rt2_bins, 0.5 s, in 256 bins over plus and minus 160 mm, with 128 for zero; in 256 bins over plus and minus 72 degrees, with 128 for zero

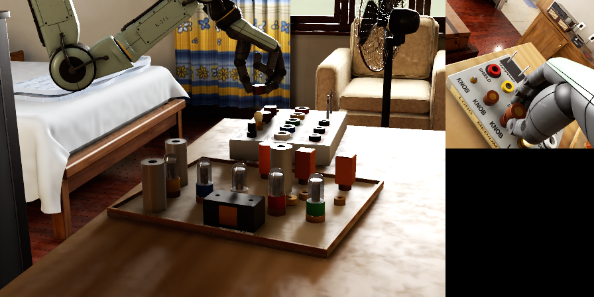R 527 233 137, 0 -1 -100, 93 37 0, 23, tips 20 34 148, 31 76 150, 8 75 150, -13 51 67. Camera 911 -1252 433, -29 91 -28, 95 30 -2

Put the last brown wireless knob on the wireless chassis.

0 138 205 114 128 128 152 238 128 128 128 128 128 128 128 128 128 128 128 128
